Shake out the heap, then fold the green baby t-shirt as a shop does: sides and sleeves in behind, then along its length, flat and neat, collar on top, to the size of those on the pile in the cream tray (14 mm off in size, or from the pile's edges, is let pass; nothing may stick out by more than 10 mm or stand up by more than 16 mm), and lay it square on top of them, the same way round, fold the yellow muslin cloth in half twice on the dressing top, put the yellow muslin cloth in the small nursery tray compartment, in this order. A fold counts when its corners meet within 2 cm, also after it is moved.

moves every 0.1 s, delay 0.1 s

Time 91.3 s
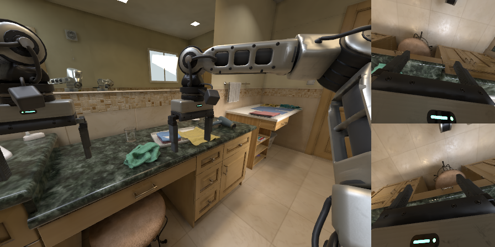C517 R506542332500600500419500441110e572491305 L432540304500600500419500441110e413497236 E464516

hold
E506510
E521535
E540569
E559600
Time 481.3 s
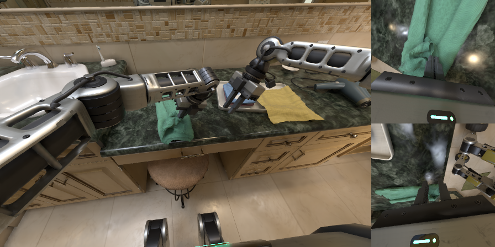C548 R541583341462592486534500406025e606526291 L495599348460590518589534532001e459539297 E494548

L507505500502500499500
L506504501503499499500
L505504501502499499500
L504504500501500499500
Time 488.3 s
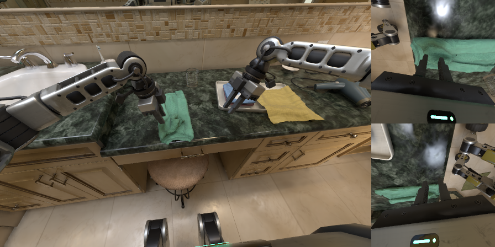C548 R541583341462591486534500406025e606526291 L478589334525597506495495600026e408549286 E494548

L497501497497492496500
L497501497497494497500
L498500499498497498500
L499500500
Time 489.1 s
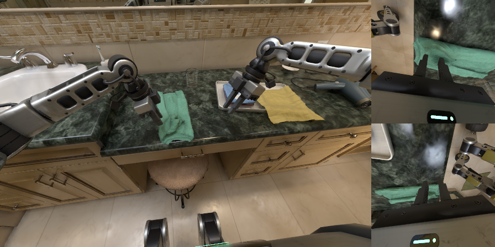C548 R540583341462591486534500406025e605526292 L476590333531595505484500599026e405551284 E494548

R466504505 L499506502501500495500
R462504506499500501497 L499506503501499495500
R458504506 L499506503501500495500
R457505506500500502500 L499508503501500495500
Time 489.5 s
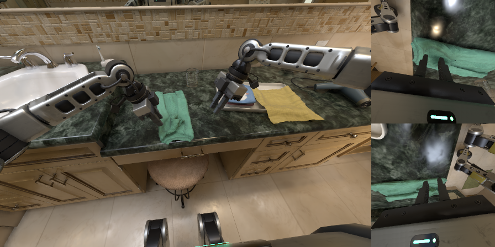C548 R524584343461591485534499406022e595527299 L476592334538592507484500599026e404553282 E494548

R458505506 L499509502501500495500
R460505505500500501500 L500509501500500496500
R463506504499499501500 L501509501500500497500
R465507503499498502500 L501510501501500497500
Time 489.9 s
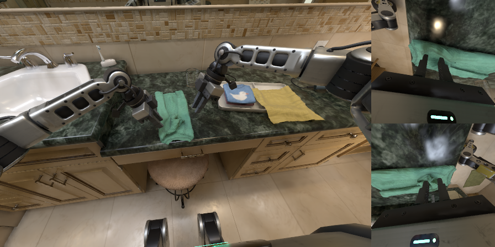C548 R506587345459590484535499406022e582529306 L476596335543590507484500599026e403556280 E494548

R466507503500496502500 L501511500
R467507502500495502500 L501511500500500498500
R472508501500496502500 L502511500
R478509500500497501500 L502510500500500499500
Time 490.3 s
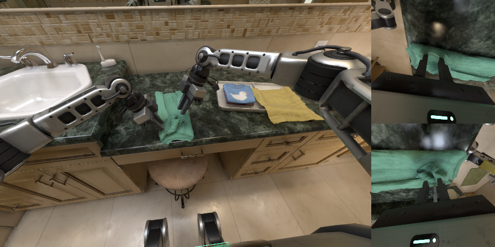C548 R493590346458589481540499409022e570532309 L477601335546589507484500599026e403559278 E494548

R484508500500498501500 L503508500
R488508499 L503507500
R492509499 L503506501
R494509499 L503505501
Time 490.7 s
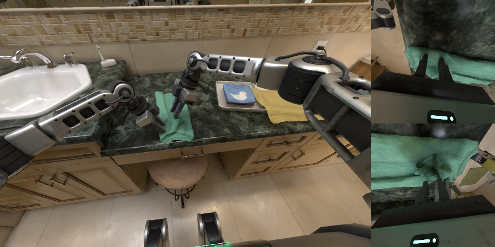C548 R487594346458588480542500409022e564535310 L478604335546588507484500599026e404560278 E494548

R495509499 L502503500
R497510499 L501502500
R501511500500498500500
R504511501500496500500 L501501500
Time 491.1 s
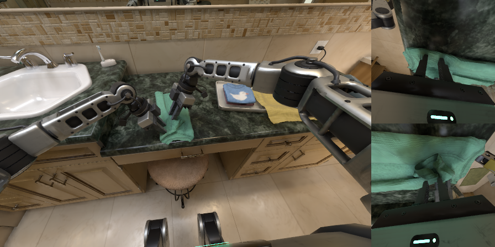C548 R486598345458588480543500410022e562537310 L478605335546588508484500599026e404560278 E494548

R506511502500494500500
R508510503500494500500
R507507502500495500500
R506505502500497500500
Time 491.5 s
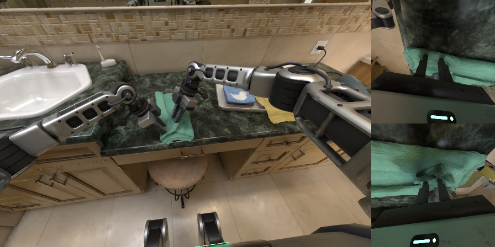C548 R489602346460588476550500414022e561539309 L479605335546588508484500599026e404560278 E494548

R506504503500498500500
R507503503500498500500
R506502502
R506502502
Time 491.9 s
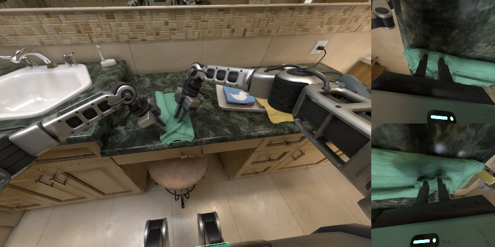C548 R491603347460588475553500415022e562540309 L479605335546588508484500599026e404560278 E494548

R506502502
R507501503
R506501503
R505501502
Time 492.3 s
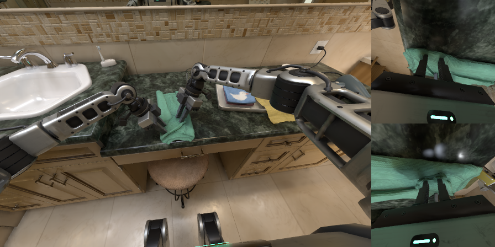C548 R494604348460588475552500415022e563540309 L479605335546588508484500599026e404560278 E494548

R503501501
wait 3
L500501500
R500501500
R500502500 L500502500
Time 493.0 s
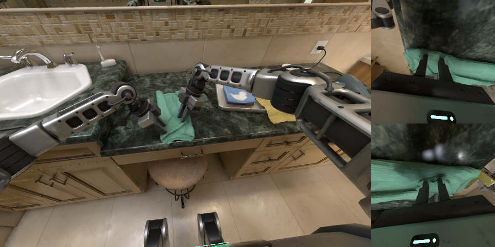C548 R495604349460588475552500415022e563541309 L479605335546588508484500599026e404561278 E494548

L500501500
R501498500501500499500 L499498500
R501494500501501498500 L499494500500500501500
R501489500501502498500 L499489501500500503500
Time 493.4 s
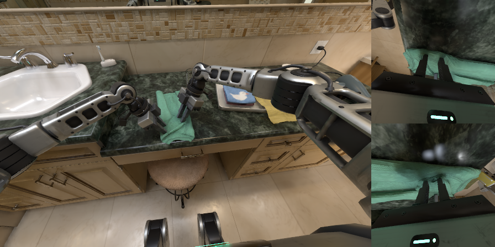C548 R495603349461589476552500415022e564540309 L478604335546589508484500599026e404560278 E494548

R500485500501503498500 L499485501499500503500
R500484501502504497500 L498485500499500504500
R501487501502505496500 L498487501499500504500
R503491502502506495500 L497491505499500505500
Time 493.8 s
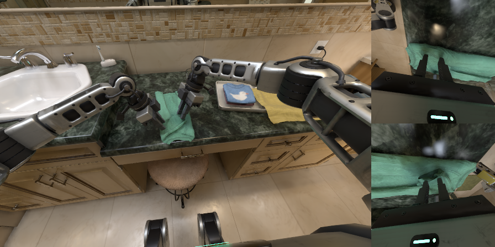C548 R495597349464591481547500412022e566535310 L478598335541591507484500599026e405556281 E494548

R505495504502507494500 L496494509499500506500
R508497506502510493500 L494495514499500507500
R511497508503512492503 L493496519499500508500
R512497509503512492500 L493497522499500508500
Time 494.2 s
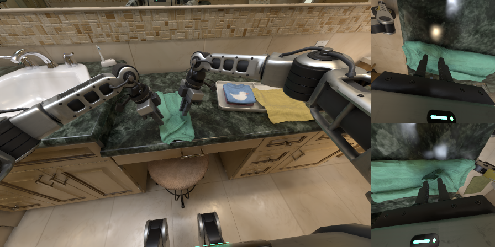C548 R498595351471595488534499406024e567531310 L475596341531595505484500599026e410552286 E494548

R512498509503512493503 L493497521499500508500
R511498507502511494500e500488500 L493498518499500507500
R509498505502509495500 L495498515499500506500
R505499503501505497500 L497499509
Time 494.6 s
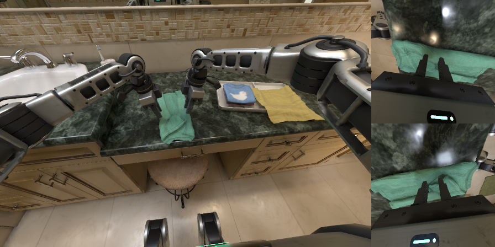C548 R503594354479598496518500402027e567525310 L472594349521598503484500599026e417548291 E494548

L499499503
hold
hold
R500507501500500499500 L501508500500500501500
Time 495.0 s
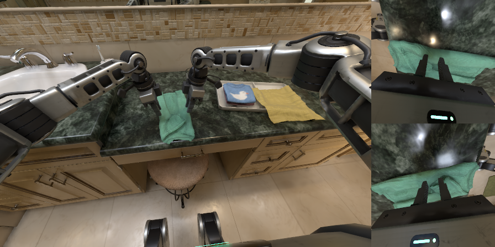C548 R503594355480598496517500401027e567525310 L472594350520598503484500599026e417547291 E494548

R500515501 L501516501
R500521501501500498500 L502521502500500502500
R500522501 L502522501
R500519500500499498500 L502519500500500501500
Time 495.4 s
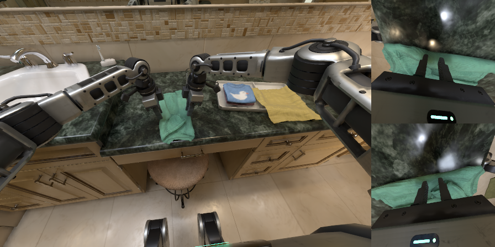C548 R503602355482598497517500401027e565529310 L473602350518598503484500599026e419550291 E494548

R501514501 L501513501500500501500
R500507500 L500507501
R500502500 L500502500
R499496502 L499497502
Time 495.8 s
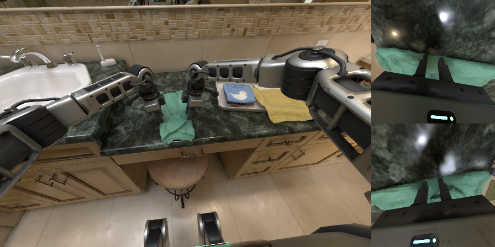C548 R504605355483599497517500402027e564531310 L473605351517598503484500599026e420551291 E494548

R499492505 L498492505
R499487509 L498487508
R499484512 L498484511
R499485513 L497485513
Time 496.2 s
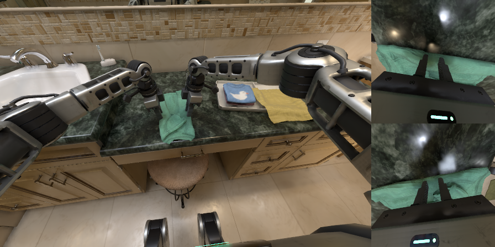C548 R503600359483599497517500402027e562529310 L472600354517598503484500599026e422548293 E494548

R498489514 L496489514
R498499518 L495498517
R498508519 L496507519
R498513518 L496513518
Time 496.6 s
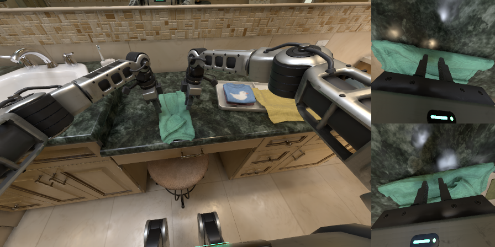C548 R503599366483599496518499402027e554531310 L470599361517598503484500599026e428546295 E494548

R498513515 L497513514
R497511508 L499511508
R497508502 L502507504
R496505500 L504505501
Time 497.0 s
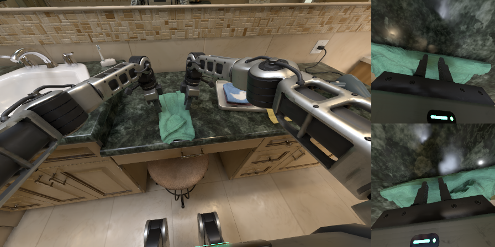C548 R501604369483598496518500402027e545536309 L470604365517598503484500599026e434546296 E494548

R496504499 L503504500
R497504500 L501504500
R499503500 L501503500
R500502500 L500502500
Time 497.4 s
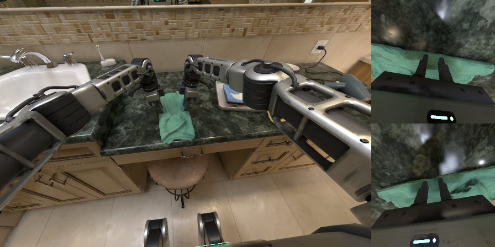C548 R500605369483599497517500402026e543537309 L471605365517598503484500599026e435546296 E494548

R500501501501500500495 L500501501500500500495
R500498503502501500500 L498497502502500501500
R501492505504501501490 L497492504504499501490
R502485509507501502490 L494485508507499501490
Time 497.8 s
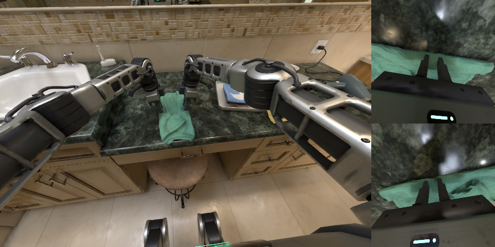C548 R500604370483599500517503401012e546536310 L470604366516598506483497599011e433546296 E494548

R503480513510501502497 L494481512510499501497
R502482515511501502500 L493482514511499502500
R500487516512501502500 L494488515512499502500
R499498520513501502500 L495498519513499502500
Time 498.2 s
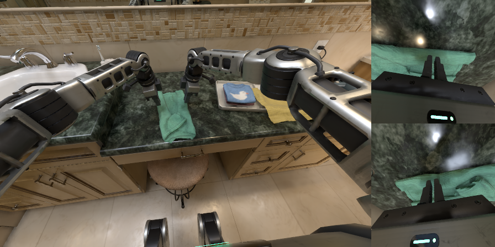C548 R501597376480597516515519403007e554530310 L468597371514597522482481596007e427544295 E494548

R497507523513501502493 L495507521513499502493
R496514521512501502500 L496513521511499502500
R496514517510501502500 L497515518509499501500
R495511509 L502512511506500501500
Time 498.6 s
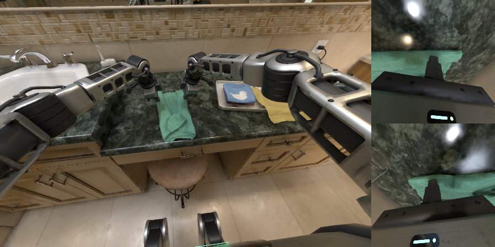C548 R500601385478592532513536407000e553533310 L466601380511592537481465592000e428547295 E494548

R494508503 L505508504
R492505499 L507505501
R494504499 L506504501
R496503499 L504503501
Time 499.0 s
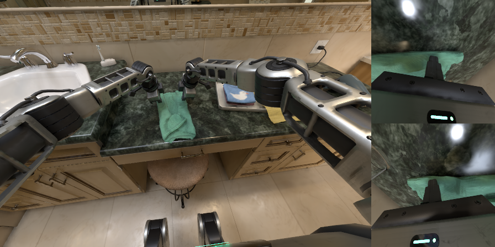C548 R497604386478592533512537408000e549536310 L468604381510591539482463591000e430548295 E494548

R499503500 L502503500
hold
R500500500501500500510 L500500500500500500510
R500493500501500500507 L500493501501500500507
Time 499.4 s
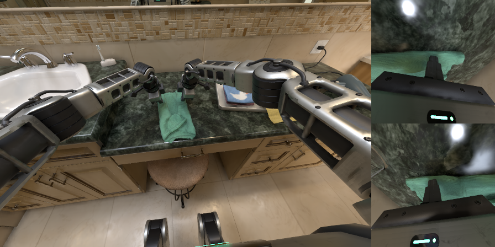C548 R496604386477591534512538408010e549536310 L469604381510591540482463591006e431548295 E494548

R500486501501500500500 L500485502502499500504
R499478503502500501500 L499479502502499500500
R500477502502500501506 L499477502502500500500
R500485501 L500484502
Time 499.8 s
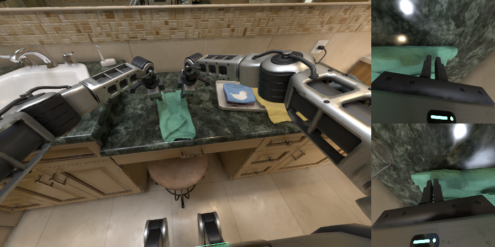C548 R496596386477590536512540409010e552531310 L469596382510590542481460590010e429545296 E494548

R500495500501500500500
L500500500
hold
hold
